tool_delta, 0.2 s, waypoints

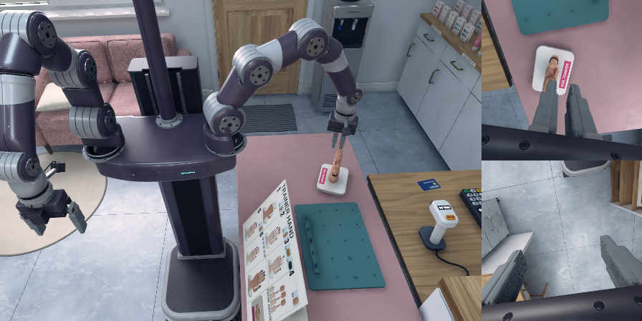R -471 696 473, 0 100 0, 100 0 4, 94. L 336 826 910, 0 100 0, -95 0 31, 15. Base. Camera 1105, -2 70 71, 100 3 0

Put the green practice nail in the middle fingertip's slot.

R499500500500500500500 L545514532499500492502 B500500500
